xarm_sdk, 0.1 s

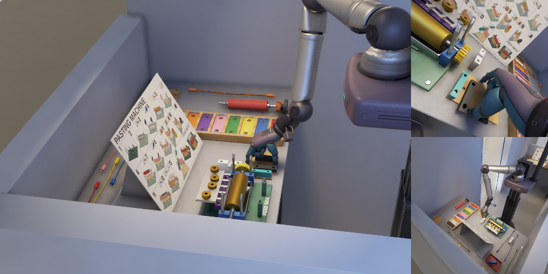R 386 -156 14, 0 0 -100, 100 0 0, 50, tips 15 2 125, 15 91 126, 6 44 71, -10 40 63, -21 39 57. Base. Camera 221 1437 1156, 18 -82 -54, -98 -20 -3
arm.set_servo_cartesian([386.4, -155.7, 14.4, 179.8, -0.1, 90.2])
arm.set_gripper_position(446)
arm.move_thumb(14.9, 2.0, 125.4)
arm.move_index(14.9, 90.8, 126.5)
arm.move_middle(6.3, 43.9, 71.4)
arm.move_ring(-10.0, 39.9, 63.4)
arm.move_little(-20.9, 39.0, 56.9)
base.move(0.0, 0.0, 0.0)

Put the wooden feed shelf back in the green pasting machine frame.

arm.set_servo_cartesian([386.5, -156.1, 45.3, 179.7, -0.1, 90.1])
arm.set_gripper_position(313)
arm.move_thumb(15.8, 31.2, 123.6)
arm.move_index(16.7, 63.3, 124.6)
arm.move_middle(6.3, 43.9, 68.3)
arm.move_ring(-10.0, 39.9, 60.3)
arm.move_little(-20.1, 39.1, 54.9)
base.move(0.0, 0.1, 0.0)
